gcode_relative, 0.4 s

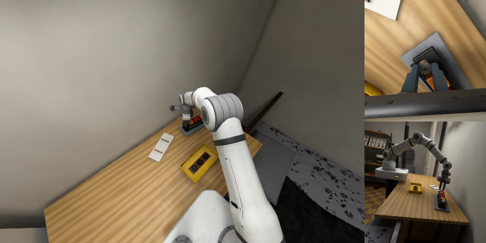R 385 573 963, 0 -1 -100, 67 74 -1, 23. Base. Head 45 50. Camera -22 204 1633, 46 45 -77, 71 -71 0

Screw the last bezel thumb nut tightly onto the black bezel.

G91 G1 X-0.7 Y0.6 Z0.0 A0.1 B0.1 C-15.9 S13.5
